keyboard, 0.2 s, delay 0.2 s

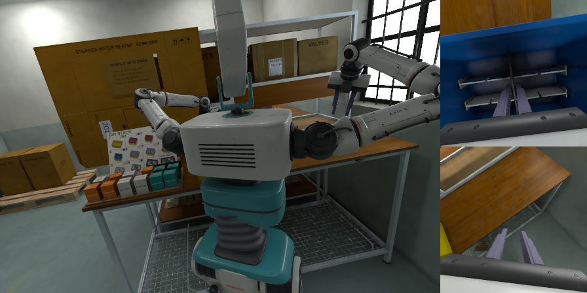R 479 221 869, 9 89 45, 81 20 -56, 38. L -111 390 1121, 0 100 0, 16 0 -99, 14. Base. Camera 1430, -5 33 94, 99 14 0

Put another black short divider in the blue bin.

L> a7 r48 s1 z6
